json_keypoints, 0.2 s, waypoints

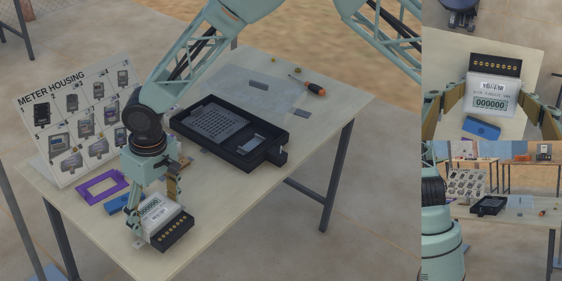R 735 459 67, 1 0 -100, -5 100 0, 124. Camera 82 963 966, 52 -58 -62, -74 -67 0
{"arm": {"points": [734.0, 458.8, 187.5, 738.6, 387.0, 67.5, 730.8, 530.7, 67.5]}}

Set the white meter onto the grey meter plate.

{"arm": {"points": [740.7, 444.4, 231.5, 744.6, 377.4, 111.5, 737.4, 511.5, 111.5]}}
